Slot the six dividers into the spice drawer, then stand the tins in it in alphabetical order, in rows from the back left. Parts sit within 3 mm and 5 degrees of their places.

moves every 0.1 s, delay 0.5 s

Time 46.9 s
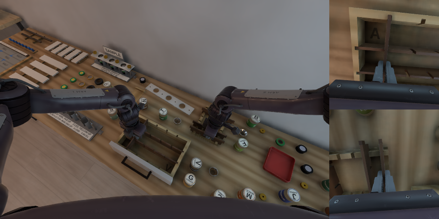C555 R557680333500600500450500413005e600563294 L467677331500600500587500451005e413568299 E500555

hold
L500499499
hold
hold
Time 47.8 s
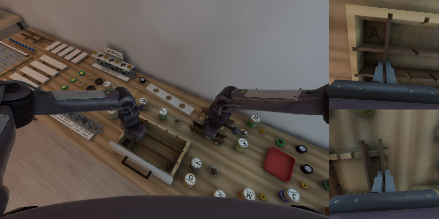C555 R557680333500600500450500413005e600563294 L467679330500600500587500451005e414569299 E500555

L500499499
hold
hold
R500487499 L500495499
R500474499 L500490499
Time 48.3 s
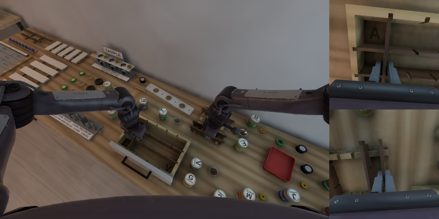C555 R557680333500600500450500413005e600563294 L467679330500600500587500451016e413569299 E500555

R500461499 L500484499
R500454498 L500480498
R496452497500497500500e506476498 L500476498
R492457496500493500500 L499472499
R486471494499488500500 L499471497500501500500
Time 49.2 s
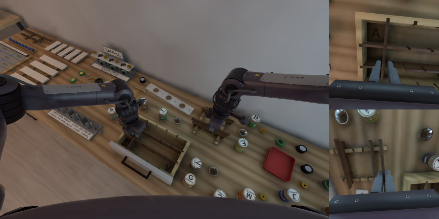C555 R556657332500600501453501412005e606552291 L467668330500600500587500451016e411564298 E500555

R480499491501483500500 L498494479500510500540
R481500491501482500500 L498497479500510500540
R481500491500482500500 L498499479500510500540
R481500491500483500500e483495510 L498499479500510500540
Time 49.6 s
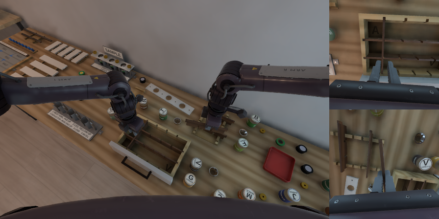C555 R548651329500600500476500403005e604548293 L467658327500600500583500445016e407558297 E500555

R481499491500483500500e484496509 L498499480500510500529
R481499492500482500500e483498509 L498500481500509500500
R481499492500482500500e485499508 L498500480500509500500
R481499492500483500500 L499499482500509500500
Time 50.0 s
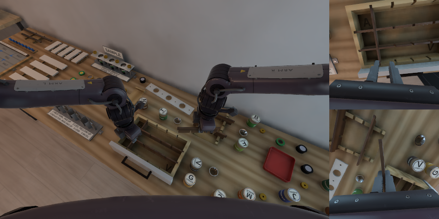C555 R540651326500600500504500400005e599548296 L466656318500600500574500432030e403557295 E500555

R481500491500483500500 L499500484500507501500
R481499492500482500500 L499499487500506501500
R481499491500482500500 L499500488500506500500
R481499491500483501500 L499499491500504500500
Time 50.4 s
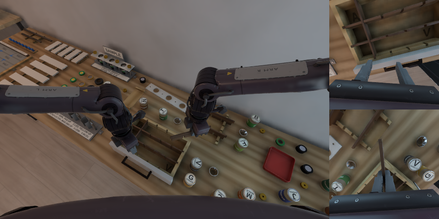C555 R531652323500600500531500405005e593547300 L466657309500600500563500422059e401557293 E500555

R481499491500483501500 L500499493500503500500
R482501491500482500500 L500499496
R483503492501483500500
R484506493500485500500e479499505
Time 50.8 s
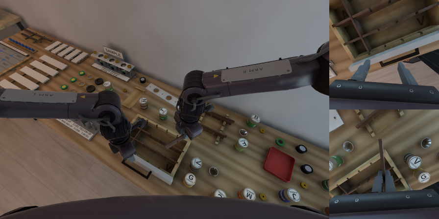C555 R522651319501600500556500417005e586546304 L465656303500600500553501415066e399557292 E500555

R486510493500487500500e481502504
R490515495500491500500 L501500499e501498502
R496516497500495500500
R499509498
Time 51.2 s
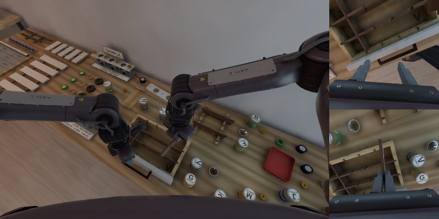C555 R514652316500600500576500435005e578546306 L465656301500600500550500413066e398557291 E500555

hold
hold
R501499499
hold
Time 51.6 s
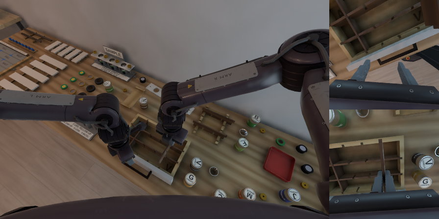C555 R509657314501600500586499449005e571547308 L465656301500600500550500414066e399557292 E500555

hold
hold
R502500499
hold
R501499499
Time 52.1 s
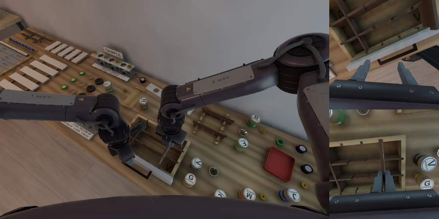C555 R508659314500600500586500450005e570549308 L465656301500600500550500414066e399556292 E500555

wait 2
R501505498
R501510497
R500513498
R500513499
R501509499
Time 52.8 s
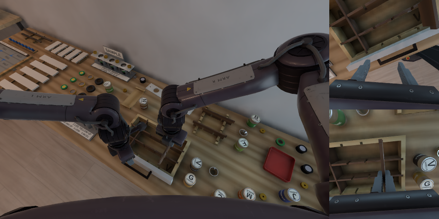C555 R509659314500600500586500450005e570549308 L465656301500600500550500414066e399556292 E500555

R501505499
hold
hold
hold
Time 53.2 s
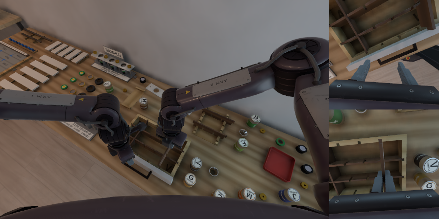C555 R508663313500600500586500450005e569551308 L465656301500600500550500414066e399556292 E500555

hold
R501501499501499500500
R501503499
R500504499
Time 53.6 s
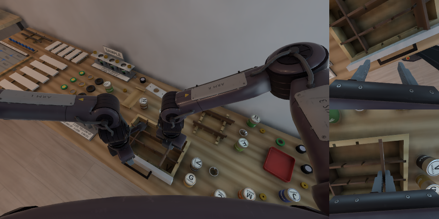C555 R508666313500600500586500450005e568553308 L465656301500600500550500414066e399556292 E500555

R500504499
R500503498
R500501497
R501500498
R503500500
R505500501
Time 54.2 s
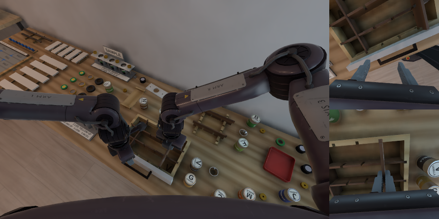C555 R508667313500600501587500450005e568554308 L465656301500600500550500414066e399556292 E500555

R504501499
R502503498
R500504497
R499504497
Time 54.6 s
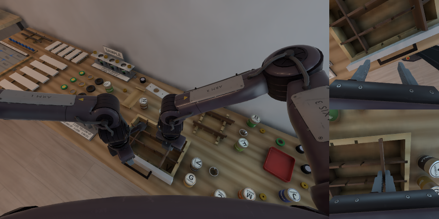C555 R508668313500600501587500450005e568555308 L465656301500600500550500414066e399556292 E500555

R500504498
R501504499
R501505499
R501505499
